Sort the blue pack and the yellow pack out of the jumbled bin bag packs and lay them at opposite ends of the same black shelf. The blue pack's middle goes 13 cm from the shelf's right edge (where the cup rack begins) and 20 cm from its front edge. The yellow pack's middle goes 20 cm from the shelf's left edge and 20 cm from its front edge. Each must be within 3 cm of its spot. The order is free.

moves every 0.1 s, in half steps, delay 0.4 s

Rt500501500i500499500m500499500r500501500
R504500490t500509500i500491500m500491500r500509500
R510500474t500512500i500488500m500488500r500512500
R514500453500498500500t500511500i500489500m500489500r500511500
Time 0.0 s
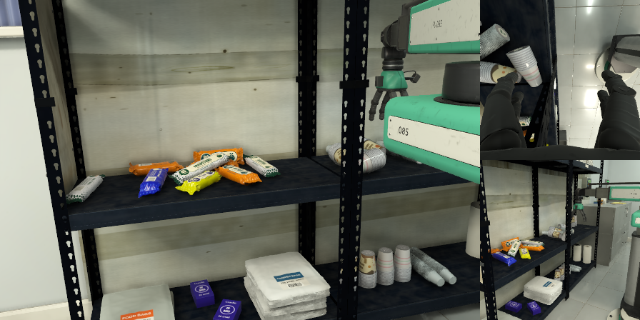C514 R615550560500600500524500403126t518426647i518574647m482574647r482426647e611488535

R513500436500494500500t500507499i500490499m500490499r500510499
R505500426500488500500t500506500i500489500m500489500r500511500
R496500425500482500500t500505500i500489500m500489500r500511500
R482500429500470500500t500506500i500495500m500495500r500505500
R468500432500458500500t500507500i500496500m500496500r500504500
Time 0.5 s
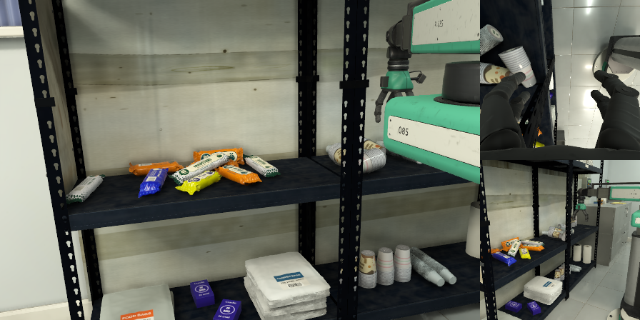C514 R617550552500600500525500403106t518439647i518561647m482561647r482439647e613488529

R456500438500446500500t500502500i500499500m500499500r500501500
R447500446499436499500t500502501i500490500m500490500r500510500
R440500453499430499500t500501500i500498500m500498500r500502500
R436500460500428500500t500504500i500496500m500496500r500504500
R434500466499428501500i500503500m500503500r500497500
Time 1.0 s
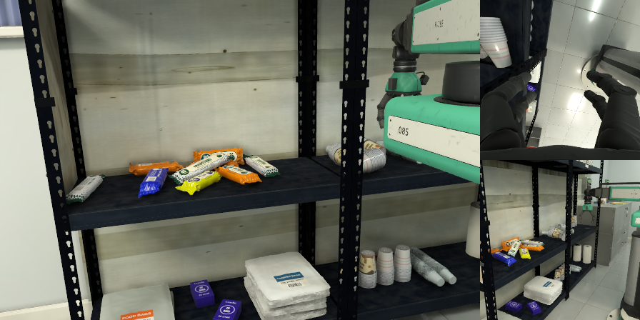C514 R612550532500600501551500414085t518449647i518549647m482549647r482451647e610488509

R429500470499428501500
R428500475499428501500
R427500479500428500500
R427500485501428501500
R424500487500428503500
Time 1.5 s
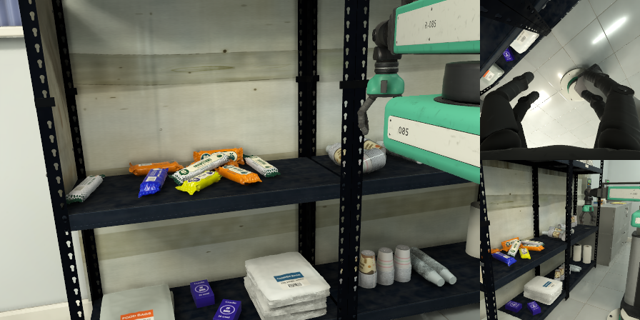C514 R595550520501600500594499466078t518452647i518546647m482546647r482454647e596488496

R425500490499428501500
R423500492500428500500
R423500495500428500500
R423500497499428501500
R424500500499428501500
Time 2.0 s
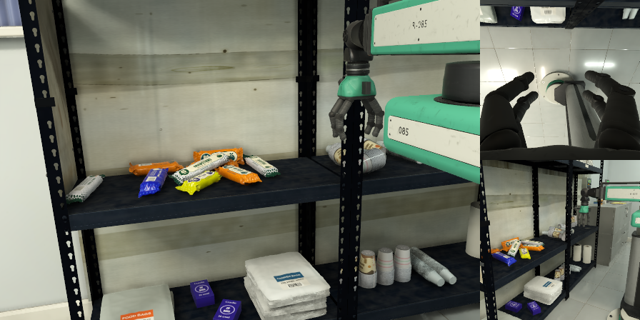C514 R575550515500600500594500534079t518452647i518547647m482547647r482453647e579488490

R425500502499428501500
R425500504499428501500
R424500506500428503500
R422500507501428501500
R424500509500428500500
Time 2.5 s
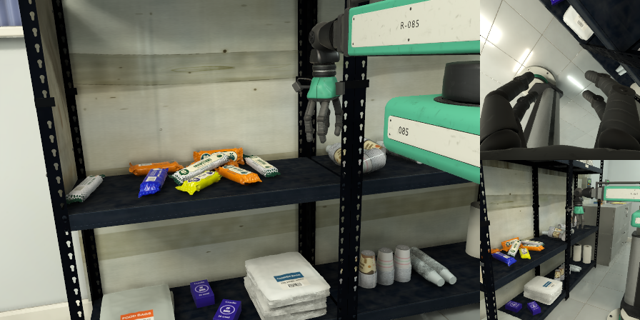C514 R553550514501600500550500586079t518452647i518547647m482547647r482453647e562488490

R426500513499428501500
R427500514499428501500
R427500514500428500500
R426500516500428500500
R424500517499428501500
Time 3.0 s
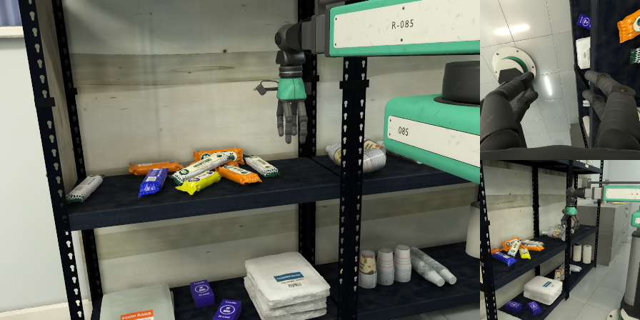C514 R532550516501600500483500599079t518452647i518547647m482547647r482453647e544488492

R426500519499428501500
R429500521501428501500
R427500523501428501500
R429500524499432501500
R430500525499436501500
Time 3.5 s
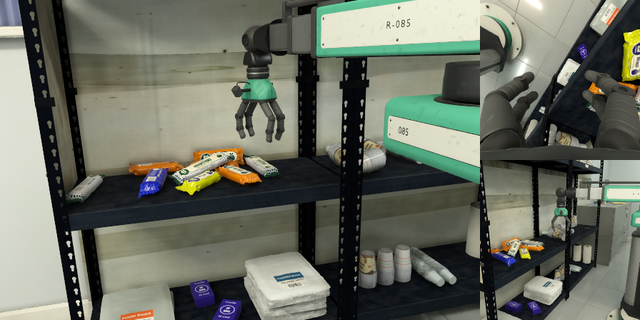C514 R511550520501600500424501564079t518452647i518547647m482547647r482453647e526488498

R446500521500450500500
R464500513500468500500
R482500508500482500500
hold
hold
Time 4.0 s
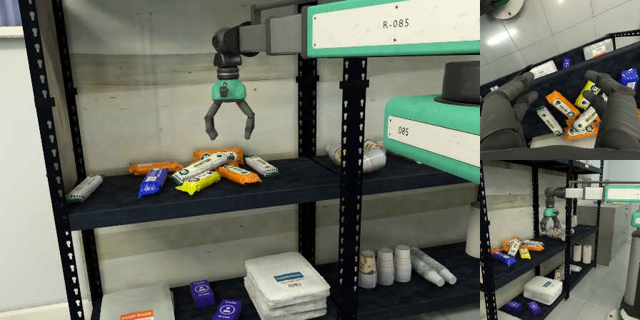C514 R491550526500600500400500505079t518452647i518547647m482547647r482453647e508488505

hold
R500504500
R500516500e501516499
R500532500e501532499
R500546500e501540499
R500556500e501544499
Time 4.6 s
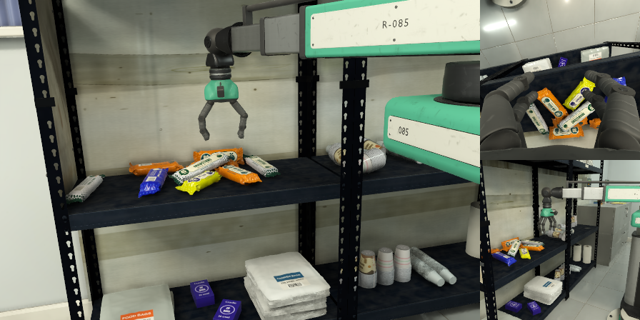C514 R488550528500600500400500494079t518452647i518547647m482547647r482453647e503488508

R500558500e501544499
R500556500e501542499
R500554500e501542499
R500556500e501542499
R500554500e501542499
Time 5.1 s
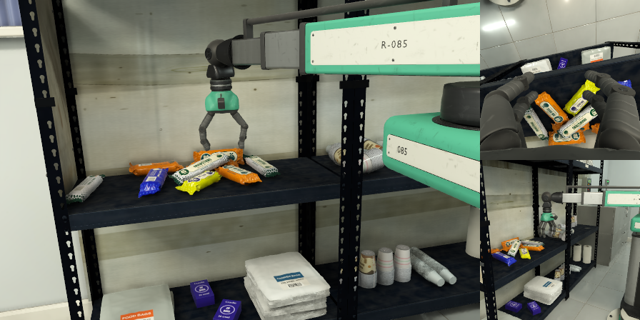C514 R488559528500600500400500494079t518452647i518547647m482547647r482453647e503497508

R500548500e501542499
R500532500e501532499
hold
R500500500
hold
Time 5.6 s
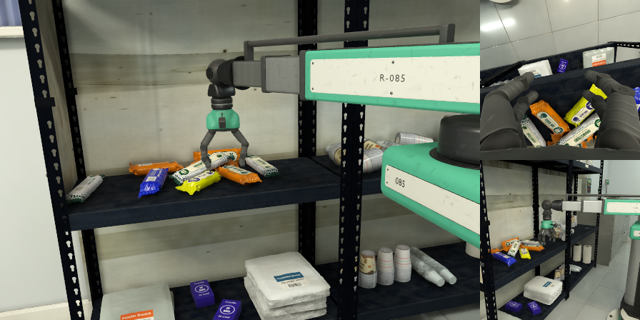C514 R488571528500600500400500494079t518452647i518547647m482547647r482453647e503510508

hold
R481500512t500501500i500499500m500499500r500501500
R459500527t500504500i500495500m500495500r500505500
R438502541t500500499i500500499m500500499r500500499
R424500550t500500499i500501500m500501500r500499500
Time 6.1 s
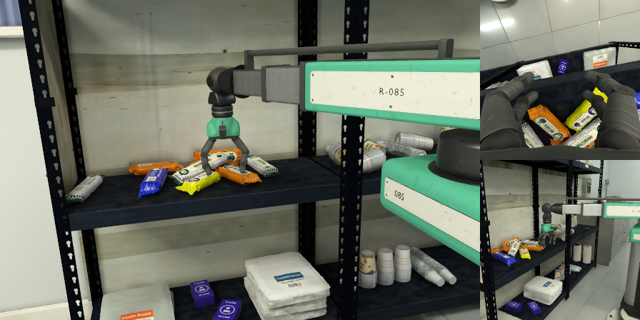C514 R488575528500600500400500494079t518452647i518547647m482547647r482453647e503514508

R417500554t500499500i500502500m500502500r500498500
R416500553
R416500553
R417500554
R419500553
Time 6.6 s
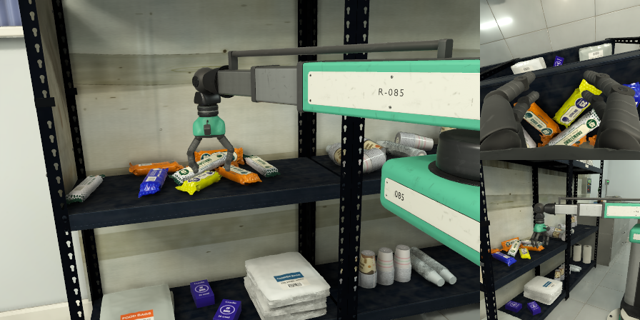C514 R475575536501600500400501494076t518453646i518546646m482546646r482454646e490514516

R417500551
R417500554
R417500554
R420500551
R426500548
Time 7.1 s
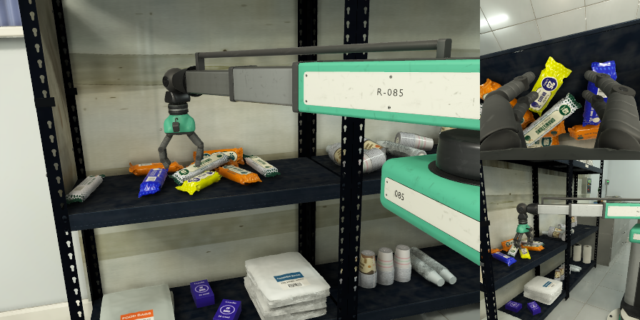C514 R452575550501600500400501494077t518453647i518546647m482546647r482454647e468514532

R445500536
R467500521
R486500509
hold
hold
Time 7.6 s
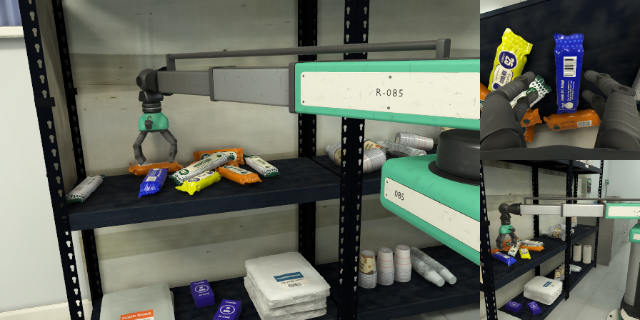C514 R429575565501600500400501494077t518453647i518546647m482546647r482454647e446514547

R500502500
R500510500e501510499
R500524500e501524499
R500540500e501536499
R500552500e501544499
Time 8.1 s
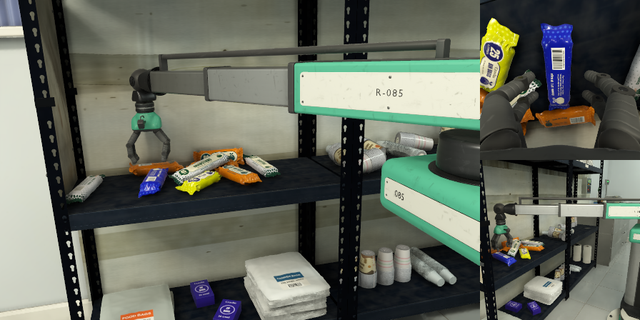C514 R425575568500600500400500494077t518453647i518546647m482546647r482454647e442514549

R500556500e501544499
R500556500e501542499
R500556500e501542499
R500556500e501542499
R500546500e501542499
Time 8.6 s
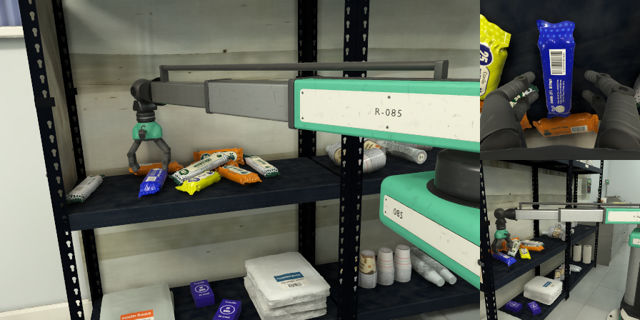C514 R425584567500600500400500494077t518453647i518546647m482546647r482454647e442521549

R500532500e501532499
hold
hold
hold
hold
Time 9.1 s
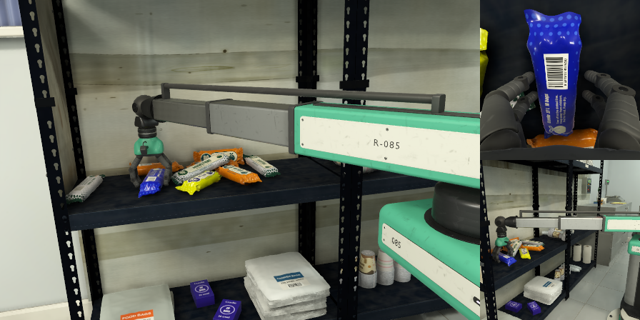C514 R425596567500600500400500494077t518453647i518546647m482546647r482454647e442534549

hold
Rt500506500i500495500m500495500r500505500
Rt500515500i500490500m500490500r500510500
Rt500514500i500490500m500490500r500510500
Ri500491500m500491500r500509500
Ri500492500m500492500r500507500
Rm500494500r500506500
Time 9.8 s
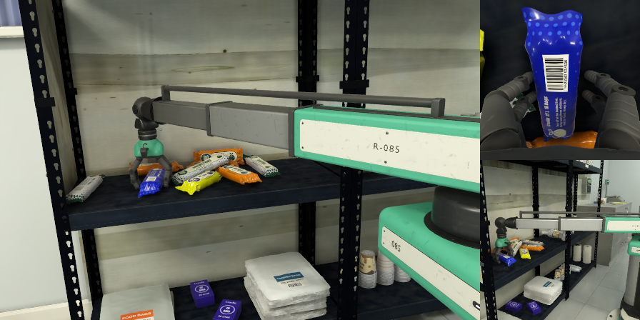C514 R425597567500600500400500494075t518455647i518546647m482546647r482455647e442535549

hold
hold
hold
R500496500
R500484500e501484499
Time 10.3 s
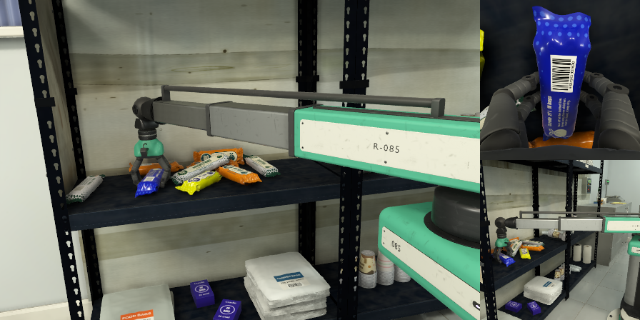C514 R425597568500600500400500494053t518466647i518535647m482535647r482465647e442535549

R500468500e501468499
R500454500e501460499
R500446500e501456499
R500444500e501456499
R500442500e501458499
R500442500e501458499
R500446500e501458499
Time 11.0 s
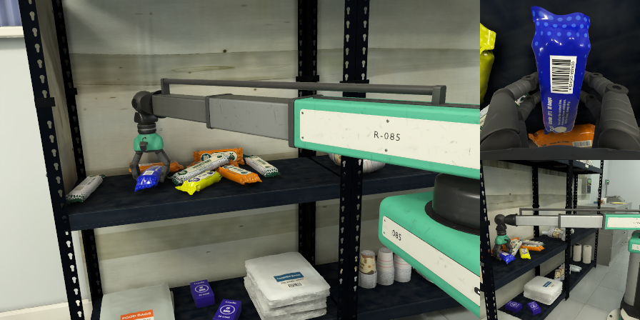C514 R425591568500600500400500494053t518466647i518535647m482535647r482465647e442529549

R500448500e501458499
R500456500e501458499
R500472500e501472499
hold
hold
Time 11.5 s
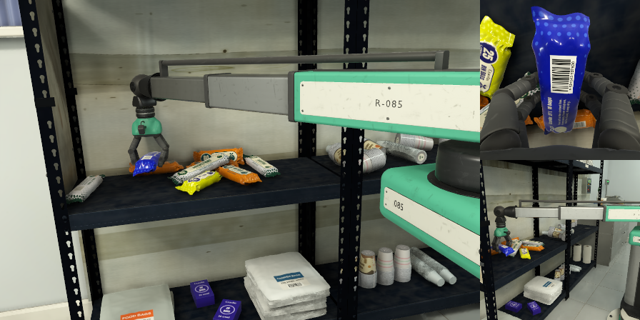C514 R425578568500600500400500494053t518466647i518535647m482535647r482465647e441516549

hold
R523500505
R550500514500498500500
R577500520500496500500
R591500522500496500500
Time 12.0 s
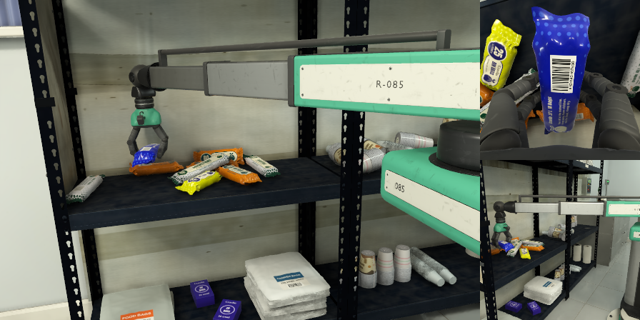C514 R425572568500600500400500494053t518466647i518535647m482535647r482465647e441510549

R599500526500496500500
R599500526500496500500
R599500526500496500500
R600500524500496500500
R600500527500496500500
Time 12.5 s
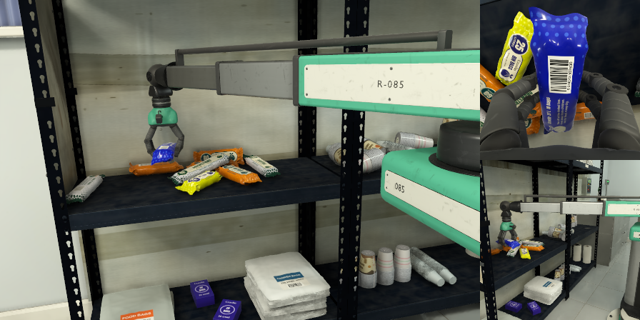C514 R440572572500600500400500492053t518466647i518535647m482535647r482465647e456510552

R600500527501496499500
R599500526501496499500
R600500524500496500500
R602500526500496500500
R599500526501496499500
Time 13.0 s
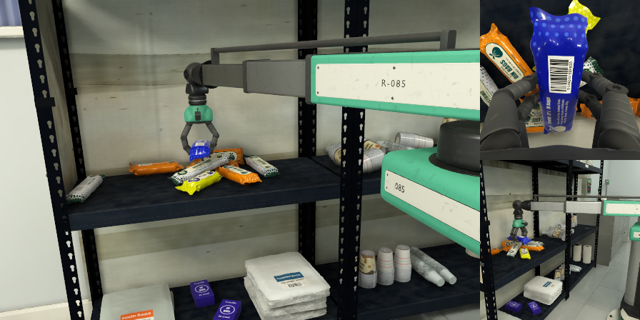C514 R468572579499600500401499488053t518466647i518535647m482534647r482465647e482510558

R599500526501494499500
R599500526
R599500526500496500500
R599500526500496500500
R602500526500496500500
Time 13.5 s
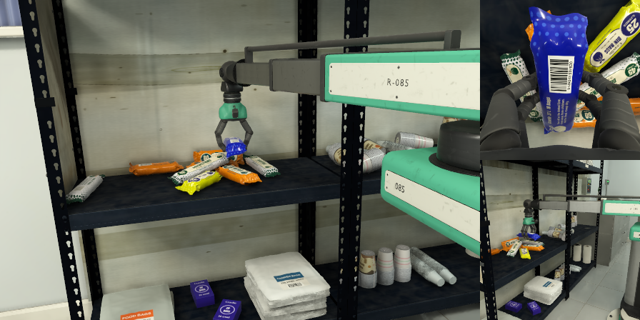C514 R496572587500600500401500484053t518466647i518535647m482534647r482465647e507510564

R599500526500496497500
R596500526500496497500
R590500523500496500500
R566500517
R539500511501498499500
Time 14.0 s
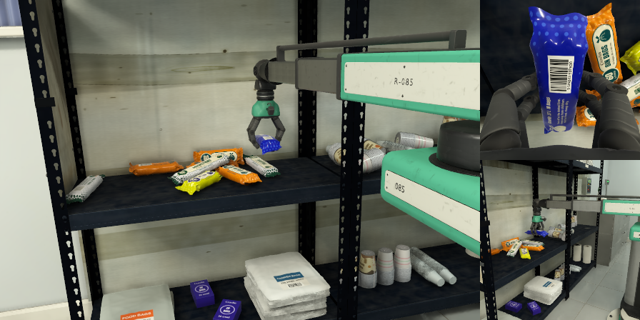C514 R524572594499600500402499480053t518466647i518535647m482534647r482465647e532510570

R517500505
hold
hold
hold
hold
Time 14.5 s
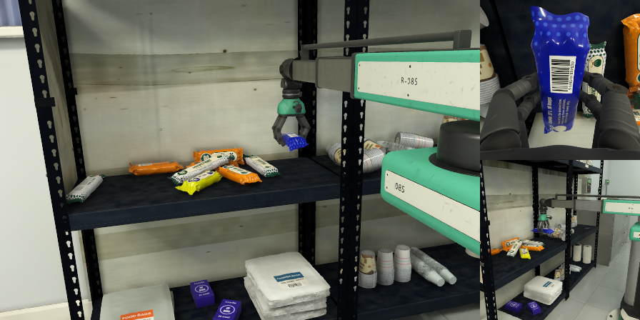C514 R544572600500600500403500476053t518466647i518535647m482534647r482465647e549510575

hold
hold
R499500499
hold
hold
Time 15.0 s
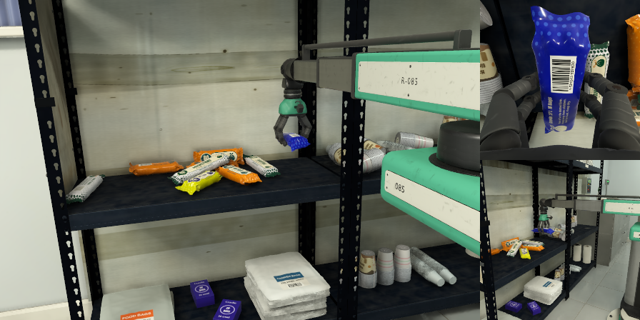C514 R545572600500600500403500476053t518466647i518535647m482534647r482465647e550510575

hold
R500504500
R500516500e501516501
R500530500e501532501
R500544500e501538501
R500556500e501544501
R500558500e501544501
